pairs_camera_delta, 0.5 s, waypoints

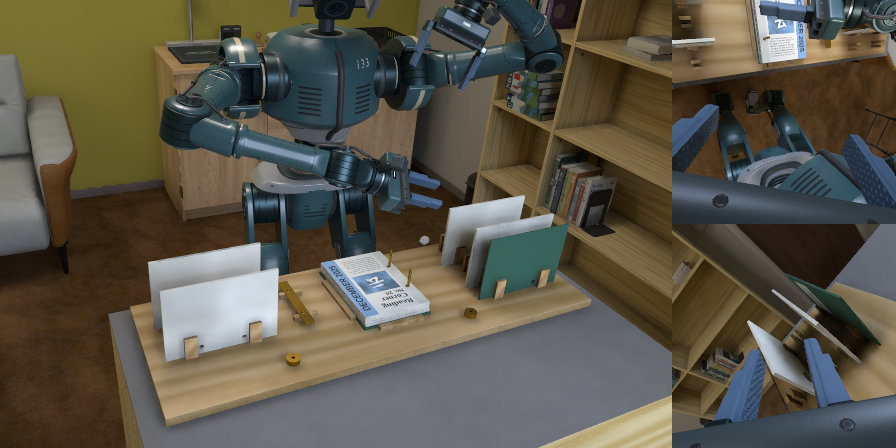R 197 -61 1270, 89 21 39, 1 87 -50, 36. L 217 -318 1321, -41 89 22, -89 -34 -29, 110. Base. Camera 1609, 6 -88 -48

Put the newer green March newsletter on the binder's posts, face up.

R: position x=+75 y=+17 z=+7 rotation rx=-22.3 ry=-20.0 rz=-3.4 | L: position x=+0 y=+0 z=+0
